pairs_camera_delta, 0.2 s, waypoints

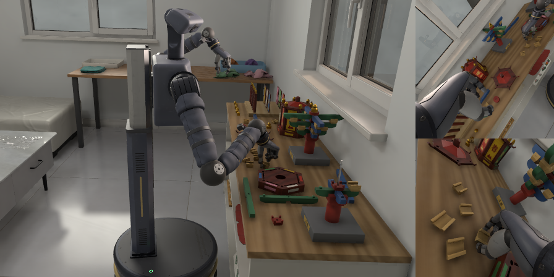R 257 111 1652, -3 94 34, 70 -22 68, 17, tips 15 23 124, 15 67 125, 7 44 74, -10 40 66, -21 39 59. L 82 -369 2035, -3 94 35, -91 -17 38, 21, tips 15 -22 124, 15 -72 125, 7 -44 74, -10 -40 66, -22 -39 59. Base. Camera 694, 3 -94 -35

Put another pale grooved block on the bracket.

R: position x=+8 y=-29 z=-66 rotation rx=+0.0 ry=+0.5 rz=+0.1 grip=-16 thumb thumb_x=+1 thumb_y=+12 thumb_z=-2 index index_x=+2 index_y=-11 index_z=-4 middle middle_x=+0 middle_y=+0 middle_z=-5 ring ring_x=+0 ring_y=+0 ring_z=-5 little little_x=+1 little_y=+1 little_z=-4 | L: position x=-1 y=+0 z=+0 rotation rx=+0.0 ry=-0.6 rz=-0.1 grip=-1 thumb thumb_x=+0 thumb_y=+1 thumb_z=+0 index index_x=+0 index_y=+0 index_z=+0 middle middle_x=+0 middle_y=+0 middle_z=+0 ring ring_x=+0 ring_y=+0 ring_z=+0 little little_x=+0 little_y=+0 little_z=+0
